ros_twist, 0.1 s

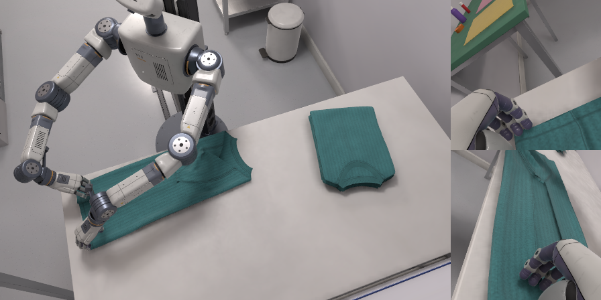R 632 -98 37, 0 1 -100, -40 92 1, 42, tips 15 19 124, 21 75 125, 4 75 125, -13 76 122, -28 78 110. L 768 55 36, 1 0 -100, -85 52 -1, 42, tips 15 -18 124, 21 -75 125, 4 -75 125, -13 -76 121, -27 -78 109. Base. Camera 843 683 1333, -41 -22 -89, -42 91 -4

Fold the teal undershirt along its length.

right_twist: {linear: {x: 0.000, y: -0.001, z: -0.019}, angular: {x: 0.00, y: 0.00, z: 0.00}}
right_gripper: {position: 0.042}
right_thumb: {thumb_x: 0.000, thumb_y: 0.000, thumb_z: 0.000}
right_index: {index_x: 0.000, index_y: 0.000, index_z: 0.000}
right_middle: {middle_x: 0.000, middle_y: 0.000, middle_z: 0.000}
right_ring: {ring_x: 0.000, ring_y: 0.000, ring_z: 0.000}
right_little: {little_x: 0.000, little_y: 0.000, little_z: 0.000}
left_twist: {linear: {x: 0.001, y: 0.001, z: -0.029}, angular: {x: 0.00, y: 0.00, z: 0.00}}
left_gripper: {position: 0.042}
left_thumb: {thumb_x: 0.000, thumb_y: 0.000, thumb_z: 0.000}
left_index: {index_x: 0.000, index_y: 0.000, index_z: 0.000}
left_middle: {middle_x: 0.000, middle_y: 0.000, middle_z: 0.000}
left_ring: {ring_x: 0.000, ring_y: 0.000, ring_z: 0.000}
left_little: {little_x: 0.000, little_y: 0.000, little_z: 0.000}
cmd_vel: {linear: {x: 0.000, y: 0.000}, angular: {z: 0.00}}
